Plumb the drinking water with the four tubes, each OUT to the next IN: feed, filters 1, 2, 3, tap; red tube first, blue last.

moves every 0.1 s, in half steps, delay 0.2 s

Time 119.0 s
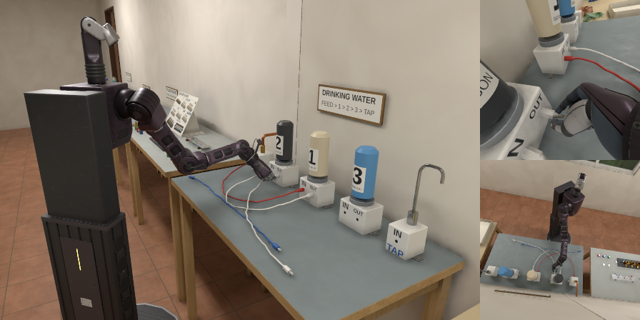C518 R533642624553567552544531416010t512523604i513556605m505536561r492534553l482533549e439613590

R428470463i500498501
R425476460i500498500
R432482464e451528465
R446488472e471524457
R468494484e488516468
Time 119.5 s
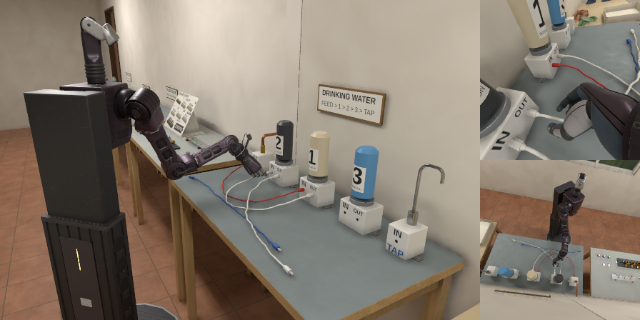C518 R518635616553567552544531416013t513521604i513557605m505536562r492534555l482533550e425619585

Re497506486
hold
hold
hold
B499497500
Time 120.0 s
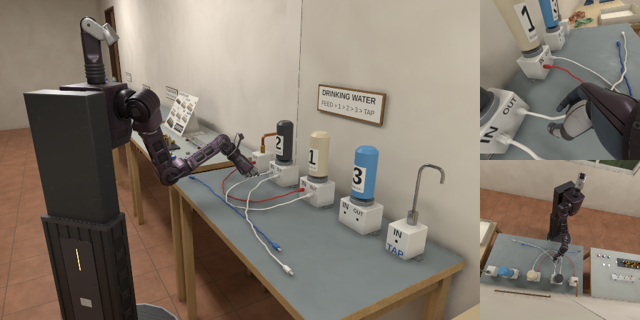C518 R514634614553567552544531416013t513521604i513557605m505536562r492534555l482533550e423622581

B494490500
B487479500
B480467500
B475458500
B471451500
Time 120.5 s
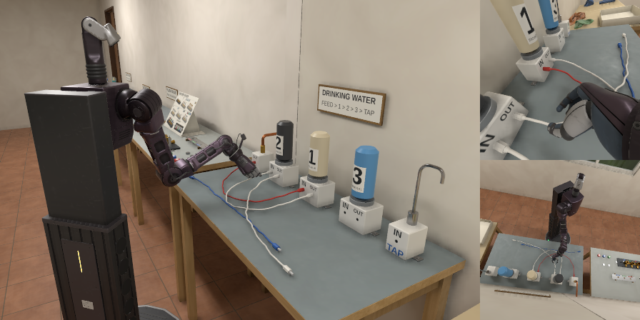C518 R519634608553567552544530416013t513521604i513557605m505536562r492534555l482533550e429622574

B467445500
B466443501
B466443501
B468445500
B471451500
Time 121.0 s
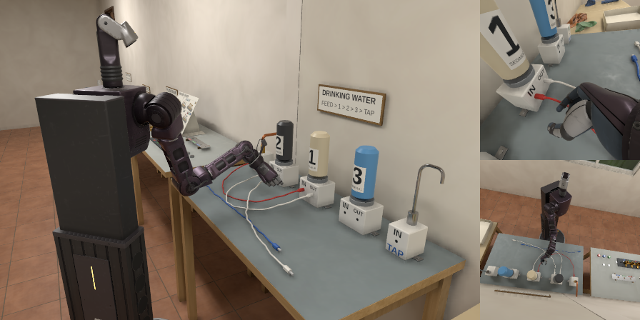C518 R541634583552567552544531416013t513521604i513557605m505536562r492534555l482533550e451622550

B475458500
B480468500
B487478500
B494490500
hold
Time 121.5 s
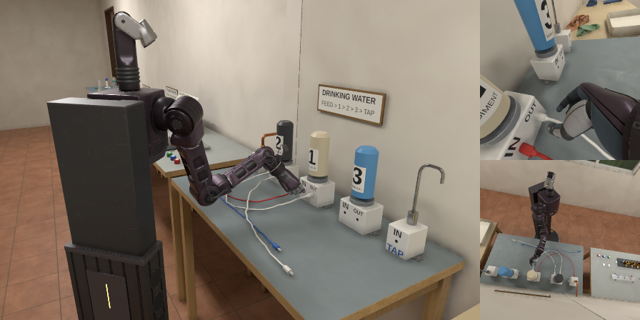C518 R557634566552567552544531416013t513521604i513557605m505536562r492534555l482533550e466622533

hold
hold
hold
hold
hold
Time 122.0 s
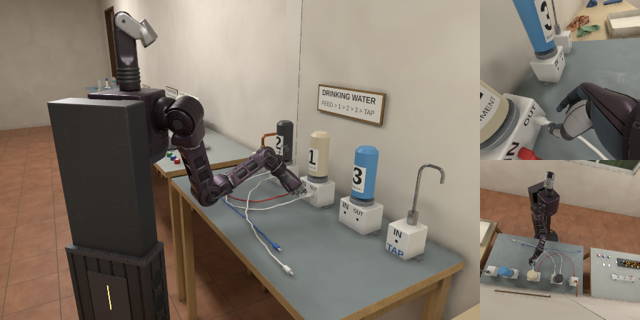C518 R557634566553567552544531416013t513521604i513557605m505536562r492534555l482533550e467622533

hold
hold
R502496494501502498500
R516488478500510496500
R535476451500522494500e517492513
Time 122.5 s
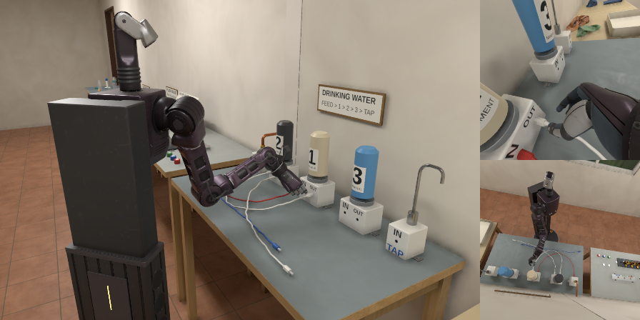C518 R557634566553567552544531416013t513521604i513557605m505536562r492534555l482533550e467622533

R553464419500534489500e523486523
R566454386501548485500e529482530
R565450353499560485500e539476533
R554452324499570487500e546470538
R530464302497578490500e549464541
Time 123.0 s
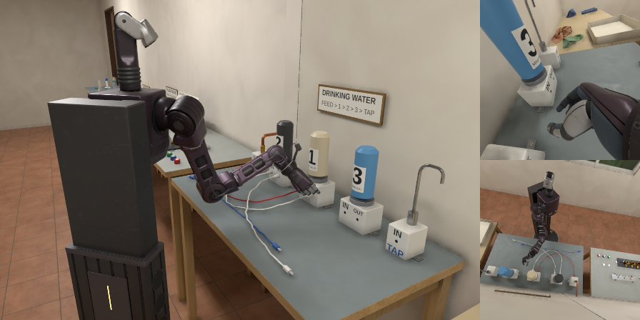C518 R570626545571562534520528406013t513521604i513557605m505536562r492534555l482533550e473618537

R502480292497584497500e550460544
R467500294496586505500e552454545
R434520309497584514500e551452542
R403542334496578522500e548450539
R383556367498572529500e544448536
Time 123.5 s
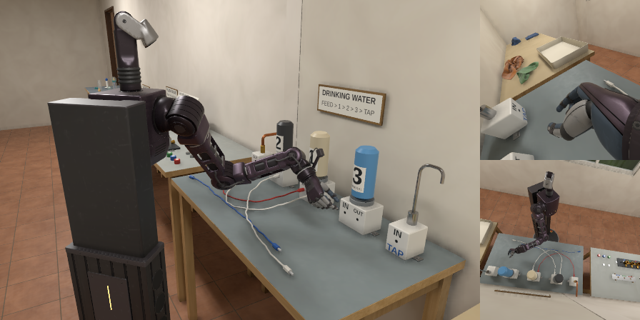C518 R570623497577562484460526412013t513521604i513557605m505536562r492534555l482533550e484609547

R374564403500562534500e540450532
R372566436503552537500e537452526
R382562463506542536500e532458522
R397552484507532532500e525464518
R419540496505524527500e521472512
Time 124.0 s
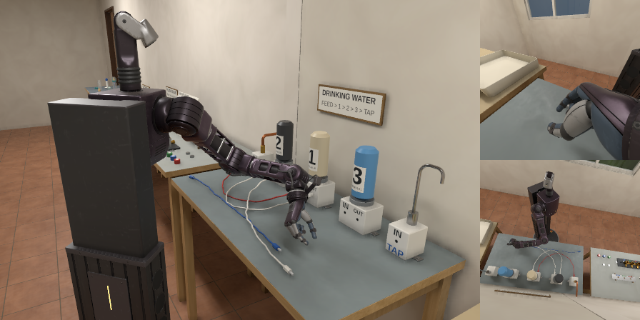C518 R539639474540580455419509442013t513521604i513557605m505536562r492534555l482533550e492598554

R442526502503514520500e514480507
R467514503502508511500e509488503
hold
hold
hold
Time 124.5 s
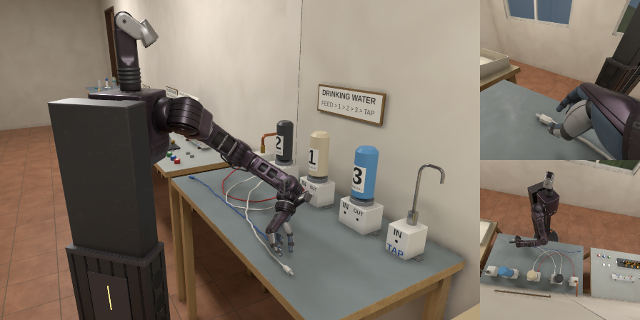C518 R529644474527585454413500450013t513521604i513557605m505536562r492534555l482533550e494594557

R500514489500504500500
R501530479500508500500
R501540475500508500500
R501538481502506501500
R498532489
R498528495500502500500
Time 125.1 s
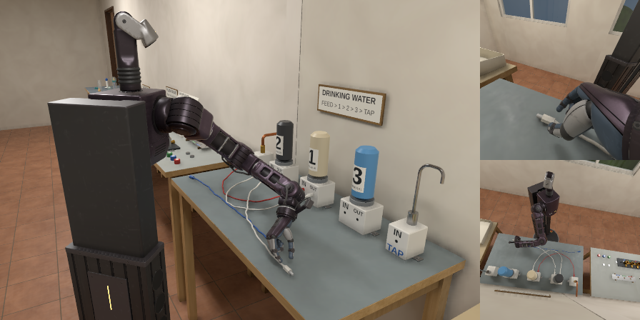C518 R529650470524585453411500454013t513521604i513557605m505536562r492534555l482533550e497598552

R496518499
hold
hold
hold
hold
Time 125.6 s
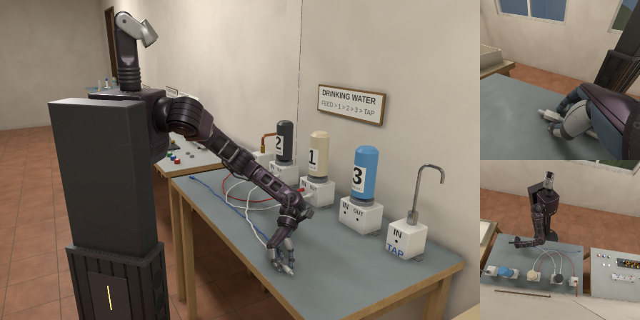C518 R529654469524585453411500455013t513521604i513557605m505536562r492534555l482533550e496600550

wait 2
R501502498t500504500i500495500
hold
R501502498i500495500
Rt499503500i500495500
Rt499503500i500494500
Rt499503500i500494500
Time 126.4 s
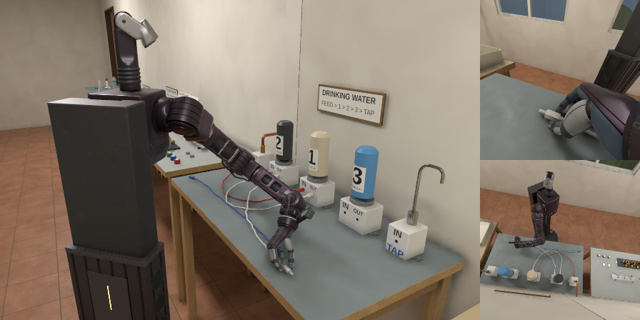C518 R529654469524585452411500455007t513525604i513553606m505536562r492534555l482533550e497600549

R500504500t500504499i501494498
Rt501515495i503483493m500500498r500500499l501500499
R500504500t503525490i505475487m500500497r500500497l501500498
R498500499t503528487i506473485
R498480499t503528487i506473485m500500497l500500498
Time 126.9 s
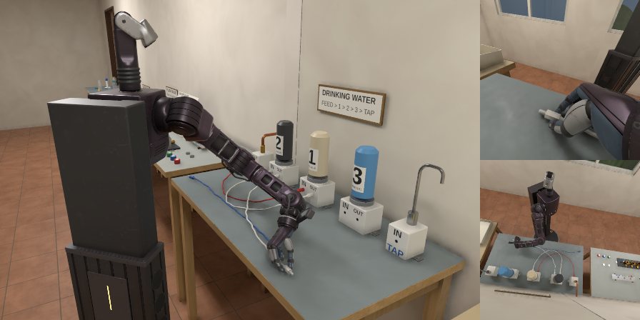C518 R529654469524585453411500455003t513527604i513549605m505536561r492534554l482533549e497600549

R498454499r500500498l500500498
R502430505501496498500t502521492i504480491m500500497r500500498
R506422513501490498500t500512496i502487496r500500498l500500498
R515442529503478497500m500500497r500500498e494464538
R525468541506468496500t501514495i503485494r500500498l500500498
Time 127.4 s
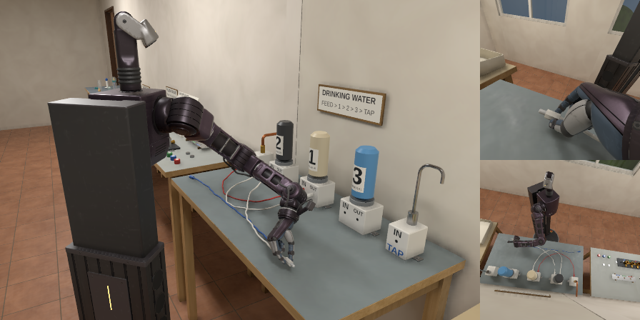C518 R530644470525585454412501453004t513527604i513550605m505537557r492533550l482533546e497595553

R533488550507460492500m500500498
R536494554507458492500t502517494i503482492m500500498r499501499l500501498
R535498555507456492500t501513496i501486495m500501498
R534498553507456492500r500501499
R535496551508456490500i502487495r500501499l500501499
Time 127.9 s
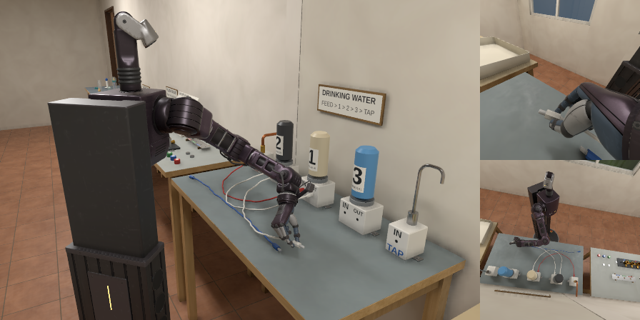C518 R538640481541585469430508429004t513527604i513549605m505537553r492534548l482534543e491590562

R533496548510456491500t502513496r500501499
R533496548509456493500
R533498548507456492500
R533498548507458492500
R533498548507456492500
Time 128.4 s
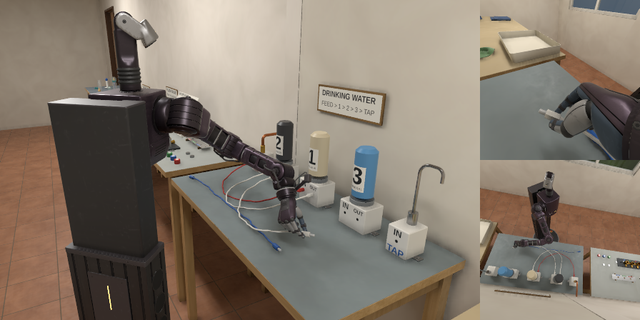C518 R547639494554584492460517410005t513526604i513549605m505538553r492535547l482535542e484589566

R533496548509456493500
R533496548509456493500e486512497
R533496548509456493500t502516495i503484494r500501500e494506498
R537496550508456490500t501513496i502487495e495512492
R537498550508456490500t501515495i502486494
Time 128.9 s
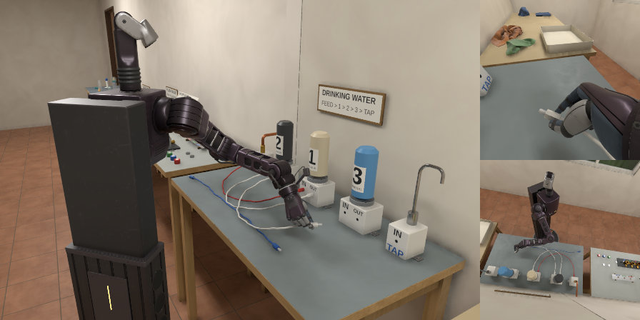C518 R556638506557580517495524403004t513526604i513549605m505538553r492535547l482535542e480592566

R537498550510456491500t502518494i503483493
R537498550509456493500t502521492i504480491
R541498551507458492500t502523491i504478490
R543504550507466492500t503526489i505475488
R547508547508474490500t503528487i505473486
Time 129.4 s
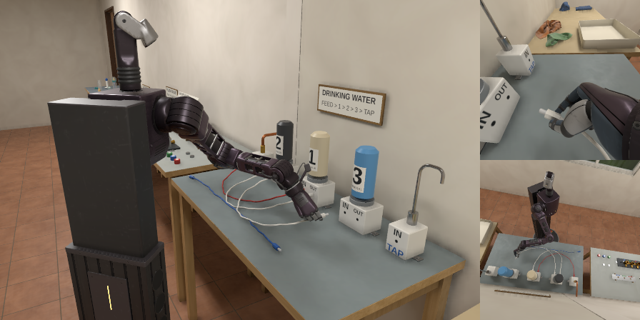C518 R565638519552574542530530409004t513527604i513549605m505538553r492536547l482535542e479598562

R547514541508484490500
R545518534505490491500i505472485
R542518526505496491500i505472485
R535518521t503524489i504475487
R521510512502500494500t503523491i504476489
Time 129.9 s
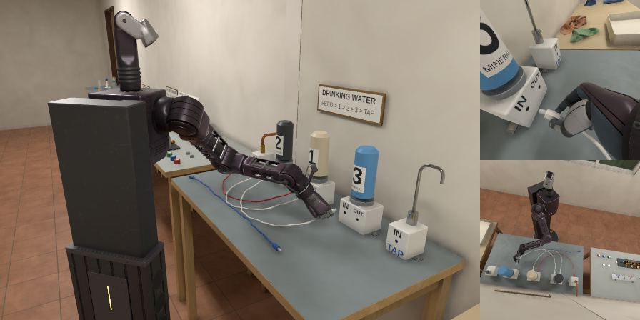C518 R576641529551569552544531416003t513528604i514549605m505538553r492536547l482535542e483600558

Rt501514495i502484494m500500499
Rt501512496i502487495
hold
hold
hold
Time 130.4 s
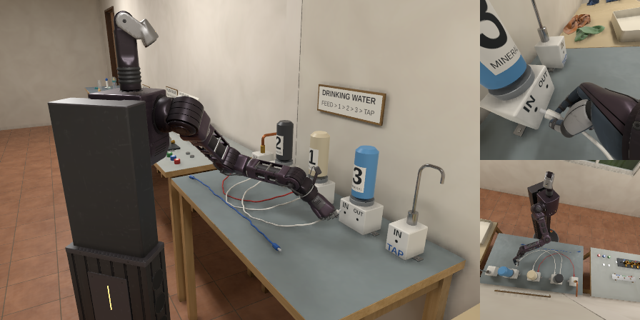C518 R579643530552567553545531416004t513527604i513550606m505538552r492536547l482535542e484601557

hold
R509504505
R518508509
R521510508
R512510502
R506510500
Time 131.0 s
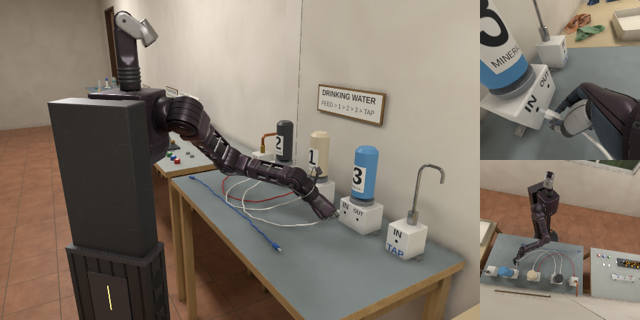C518 R581644531552567553545531416004t513527604i514550605m505538552r492536547l482535542e486600556

R504508500
R504508500
R504506500
hold
R502498501
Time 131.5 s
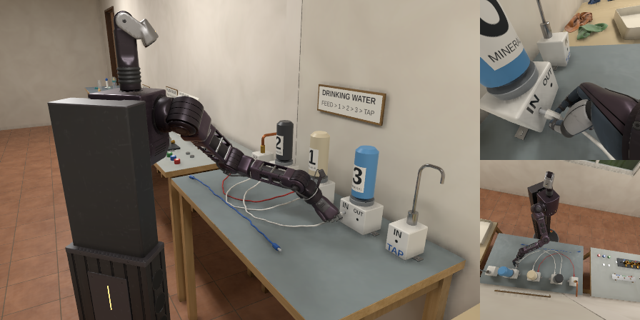C518 R583646532552567553545531416004t513527604i514550605m505538552r492536547l482535542e488601555

hold
hold
hold
R500492500493496512500
R502486501487492525500
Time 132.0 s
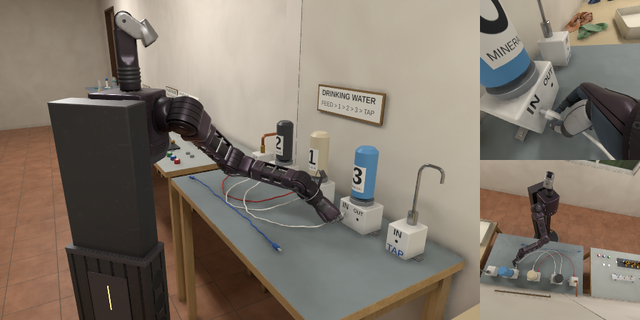C518 R584647532552567553545531416004t513527604i514550605m505538552r492536547l482535542e488601554

R504482501484488532500t503513496m500500501
R506484502484488532500t503516495i502484494
R509488505490492522500t504519493i503481492
R510492508494496511500t504522491i504479490
R511496510t504524490i505476489
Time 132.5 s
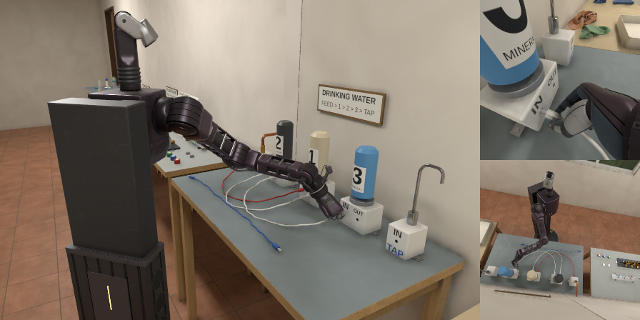C518 R584644531534581548545531416004t513527604i513550605m506538553r492536547l482535542e496594555

R512496513t505526488i504473486
R509498512t505527487i506472485
hold
hold
hold
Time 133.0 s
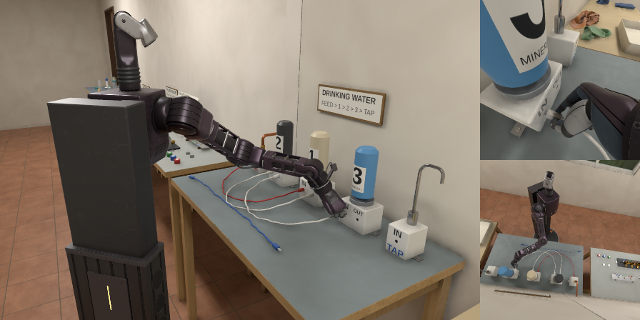C518 R586644532532582547544531416003t512528604i513550605m506538553r492536547l482535542e497593555

R500500504t503514495i503485494
R498500499501500496500t500499500i500499500
R489502496507504488500t500498500i500502500
R477504492513508477500t500496500i499504500
R467506490516512469500t500497500
R468504488516512468500t500497500
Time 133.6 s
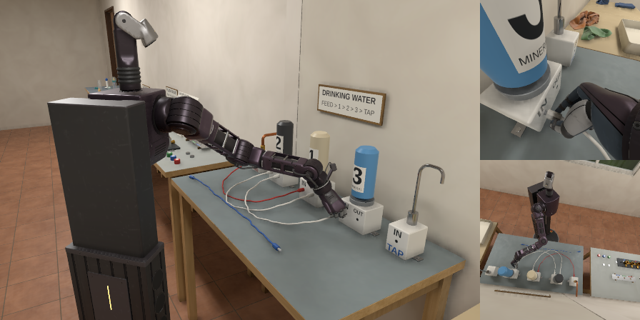C518 R584644532538578550545532416007t512526604i513553606m506538553r492536547l482535542e494595556

R477502492510510478500i500502499m500500503r500499503l500499501
R489500494506504489500i500501500m500500504l500498504
R498500499i500501500m500498505r500498504
Rt500500501m500499505r500499505l501499505
Rm500501503
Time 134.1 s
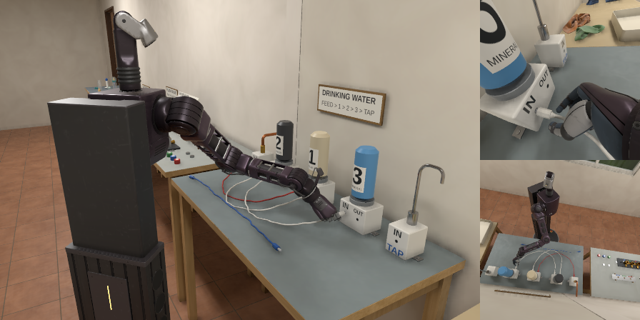C518 R581645530552567553544531416011t512523604i512556606m506537557r492535550l482533545e486600556

Rt501504501i501494500m500501504r500500504l500500503
R499496502t501505500l500500502
Rt500506500i500494500
R502498501t500505500i500494500
Rt500505500i501494500
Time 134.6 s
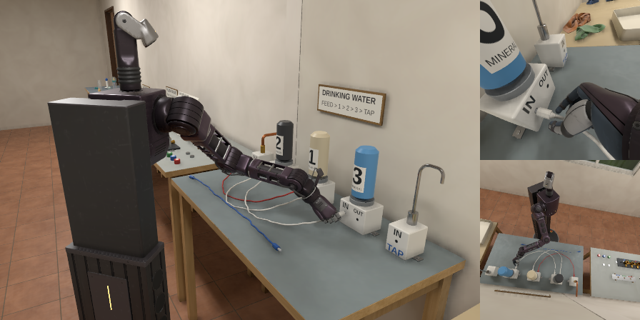C518 R581644530552567553544531416005t513526605i513551606m506537562r492534556l482533550e486600556

R500498500t500505500i501494500
Rt500505500i501493499
R499498502t500506499i501493498
R502498505t500508499i501492498
R505496508
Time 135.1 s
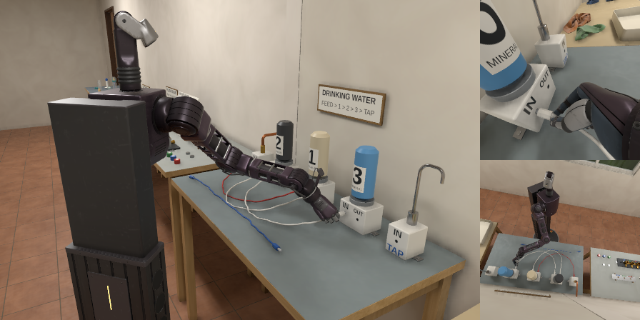C518 R581644530552567553544531416000t513531605i514546606m506537562r492534556l482533550e487600556

R509496512t501514495i503484494m500500498r500500498l500500499
R512496515t503521490i505475489m500500497l500500498
R515496516t504523489i505472487r500500497l501500498
R518496521m500500497l501500498
R516498521r500500498l501500498
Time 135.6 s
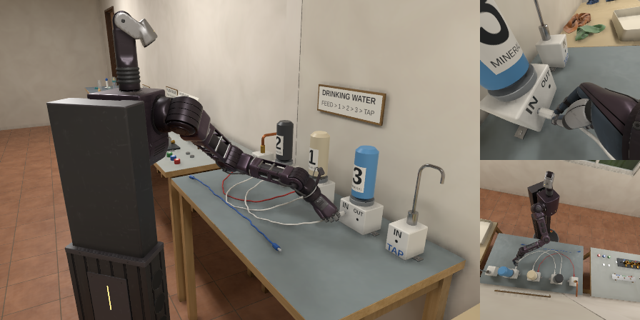C518 R582644531552568552544531416000t511534605i514546606m506537560r492534554l482533549e488599557

R517500519m500500497r500500498l500500498
R515502518r500500498l500500498
Rm500500497r500500498l500500498
R510500519r500500498
R510500519m500500498r500500498l500501498
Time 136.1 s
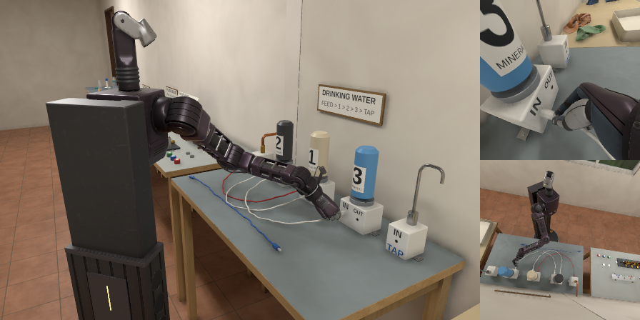C518 R583644532552568552543531415000t510535604i513546606m506537556r492534551l482533546e489598557

Rm500500498r500501498
Rm500501498
Rl500501499
R508500518i505475488r499501499
R505500510t504514494i503482492m500499502r499500501l500500501
R499500502t503499499i501498498m500498506l500499503
R499500502t502488500i499509499m500499506r500499505l501498506
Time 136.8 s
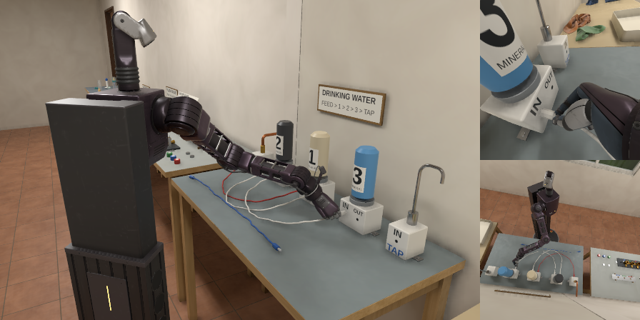C518 R583643532552568552543531415000t510535604i514546606m506538553r492535548l482535543e489598557

R499496502t503486500i498511498m500499506l500499503
R489480496t502487501i498511499m500500502l500500502
R475462487500502500500t501495500i499509499m500500502r500500502l500500502
R451450476499506502500t500499500i500503500m500500502
R435450469497514503500i501499501r500500502
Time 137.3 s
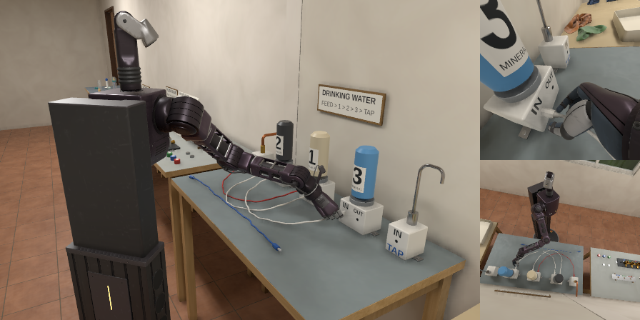C518 R581639531552567552543531416014t513521604i512559604m506536560r492534553l482533549e487598558

R432466471496524505500r500500502l500500501
R439484475493536508500
R446498480492542510500i500498500e487432553
R449500483492544510500e505404557
R450502486492544510500e517390551
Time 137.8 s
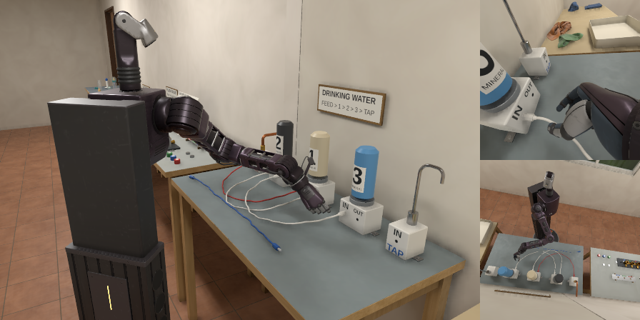C518 R568634524559572538524530408013t513521604i513558605m506536562r492534556l482533550e480590567

R450502486492544510500e522394538
R451500484491544512500e525402526
R451500484492542510500e526412516
R452500485492542510500e523432508
R452500487492542510500e504468506
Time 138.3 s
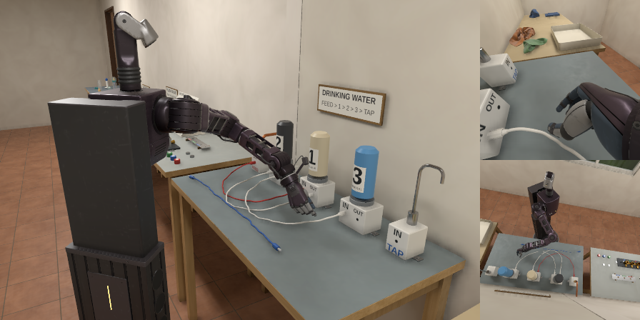C518 R557634520561578513488525404013t513521604i513557605m506536562r492534556l482533550e484568576

R454500485492544510500e488504504
R453500483492544510500e484518503
R451500482492544510500e491512501
R451498482492544510500e496512499
R453500483492544510500e499514497
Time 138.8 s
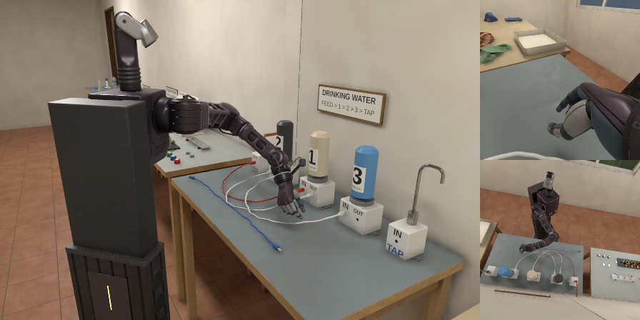C518 R546635516555583487455517412013t513521604i513557605m506536562r492534556l482533550e483565577

R452504480492544510500
R448512479492542510500
R446520478492542510500
R444532477493540508500
R446540478493538508500
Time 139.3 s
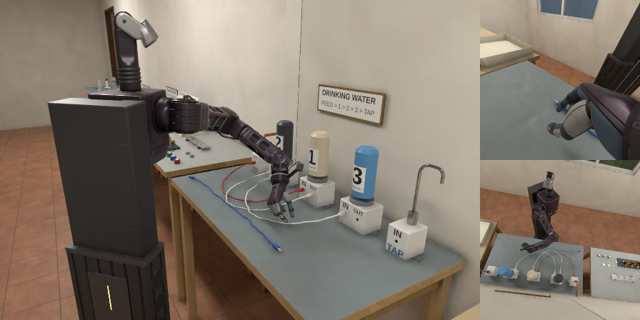C518 R534637510540585465426507433013t513521604i513557605m506536562r492534556l482533550e483570576

R456538482495530507500
R466530488498522506500
R479516492499512502500
hold
hold
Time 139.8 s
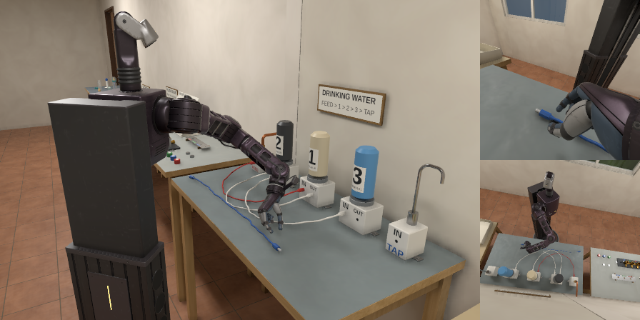C518 R524645506527585454413501451013t513521604i513557605m506536562r492534556l482533550e485576573

hold
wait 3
R500512483500502500500
R501524468499504502500
R504534461499506502500
R503534469
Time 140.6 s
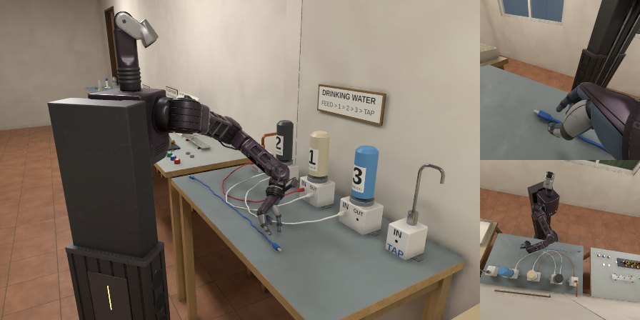C518 R524647504526585454412501452013t513521604i513557605m506536562r492534556l482533550e486578571

R499532480500504500500
R497528490
R497518497
R498508499
hold
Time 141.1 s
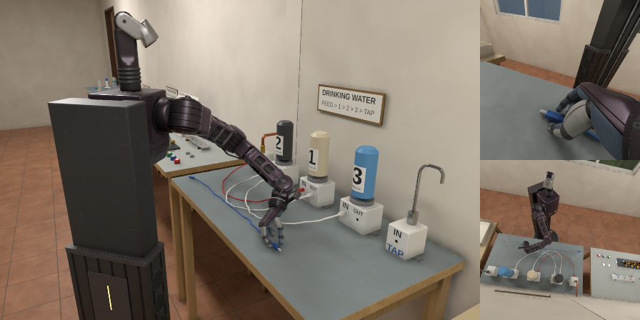C518 R525654499524585453411500454013t513521604i513557605m506536562r492534556l482533550e489584567

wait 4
R498502499t500504500i500495500
R498504499
Rt500504500i500495500
Rt499504500i500495500
Rt499504500i500494500
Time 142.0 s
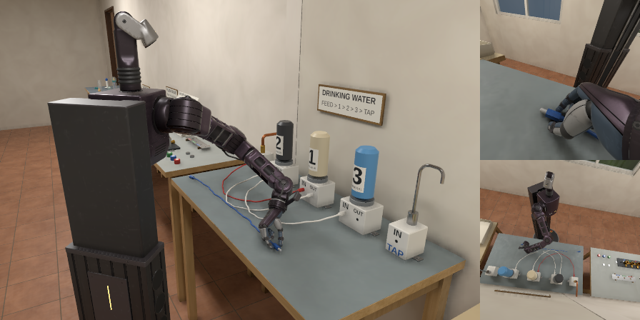C518 R525654499524585453411500454008t514524604i513553606m506536562r492534556l482533550e489585567

Rt499504500i500494500
Rt500506498i501493497
Rt501517494i503482492m500500498r500500498l501500498
Rt502526488i505474486m500500497
R498500499t503528487i506473486r500500497
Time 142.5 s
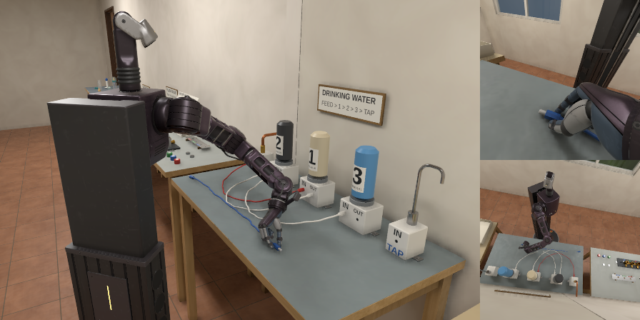C518 R525654499524585453411500454004t513526605i513550606m506536562r492534556l482533550e489585567

R498480499i506473486m500500497l501500498
R499456497m500500497r500500498
R503434486500496500500t501520492i504479491r500500498l500500498e509460516
R507432469500494500500t500512496i502486495m500500497r500500498l500500498e518462509
R518452434500488500500r500500498e536482488
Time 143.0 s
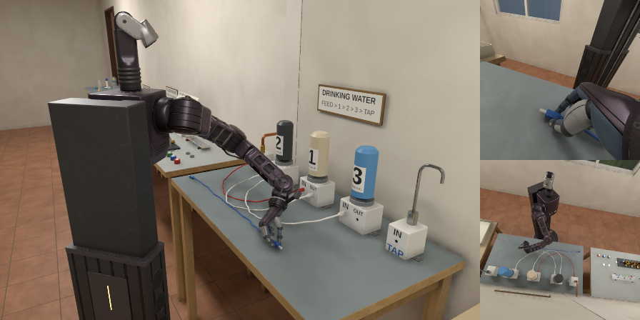C518 R525650499524585453411500454003t514528604i513550605m506536557r492534552l483533547e489581569

R530476402498484499500m500500497r500500498l500500498e551506465
R535492381498478499500r500500498e564520447
R537496377498478499500t501516494i503483493m500501498r500501498l500501499e567520439
R535498376500476500500t502519493i504481492l500501499e570516432
R537498377500476500500t502521492i504478490e571514422
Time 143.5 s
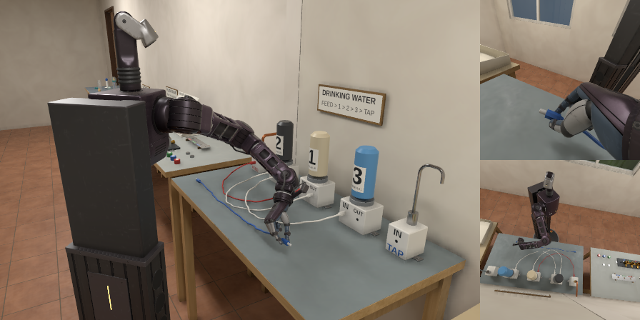C518 R531642480529585456417500444004t513527604i513550605m506536554r492534549l482533544e501580561

R543496382501472498500t503524490i505476488r500501499l500501499e571504417
R549496395501470496500t503527488i506473486e568492419
R556496433506464496500t503528487i505473485e555478437
R561496473508460495500r499501499
R562494510509456493500
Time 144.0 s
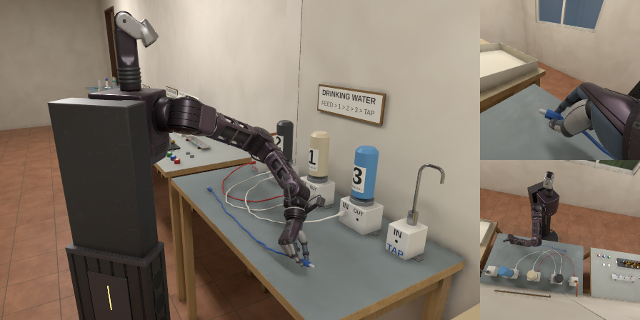C518 R542641453539585464431501427003t513527604i513549605m506537553r492535547l482535543e517580543

R561494527510456491500
R558494532510456491500
R560494533511456493500
R561494531511456493500
R561494531512456491500
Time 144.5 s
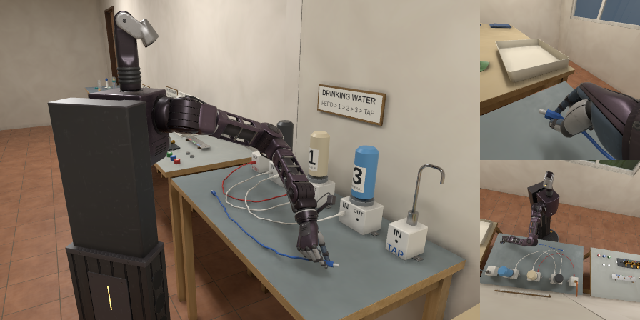C518 R557641457552584487460511409003t513527604i514549605m506537553r491536547l482535543e518579542

R559496530512456491500
R559496530512458491500
R560494528511458493500
R562494529512456491500
R562494529510456491500
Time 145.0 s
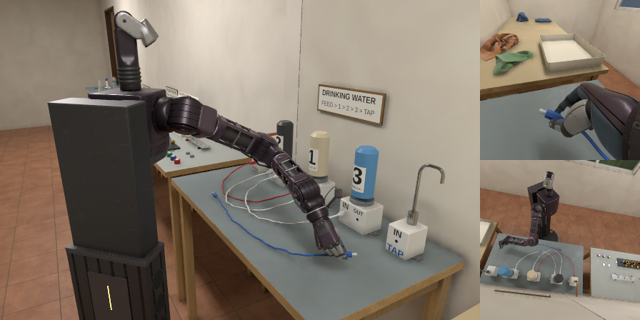C518 R572640464557581513494520402003t513527604i514549605m506537553r491536547l482535543e516586539

R562496529510458491500
R562496529512458491500
R564496530511460493500
R563502532510466491500
R561508531508476490500
